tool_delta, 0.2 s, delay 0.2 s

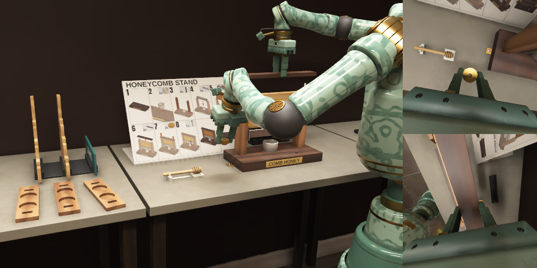R 295 189 1496, 0 100 0, -40 0 92, 40. L 83 376 1248, -13 94 31, 92 0 38, 31. Base. Camera 509, 1 28 96, 100 -2 0

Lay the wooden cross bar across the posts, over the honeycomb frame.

R540465508500500501487 L500500500500500500490 B500500500
